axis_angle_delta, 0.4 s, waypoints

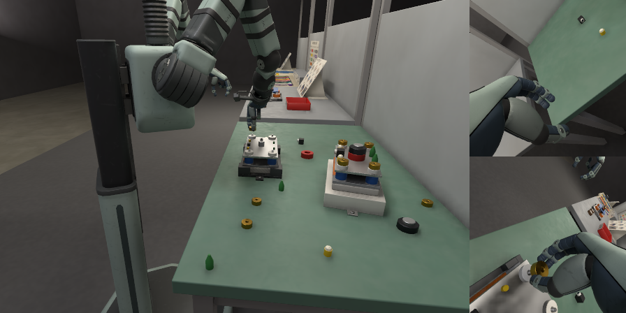R 359 7 961, 0 0 -100, 26 97 0, 19, tips 13 24 104, 20 55 105, 5 56 105, -8 36 47. L 374 389 1016, 0 -1 -100, -94 34 -1, 37, tips 12 -15 105, 20 -64 105, 5 -64 105, -8 -34 55. Base. Camera -75 -910 1248, 35 86 -37, 93 -37 1

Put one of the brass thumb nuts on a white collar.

right position: 0.0 0.2 -1.1; rotation: 0.42 -0.90 0.08 0.1; gripper: 0.4; thumb: 0.1 1.2 -0.3; index: -0.1 -0.7 -0.2; middle: 0.0 -0.6 -0.2; ring: 0.0 0.0 0.0
left position: 0.0 0.0 0.0; thumb: 0.0 0.0 0.0; index: 0.0 0.0 0.0; middle: 0.0 0.0 0.0; ring: 0.0 0.0 -0.1
base: 0.0 0.0 0.0
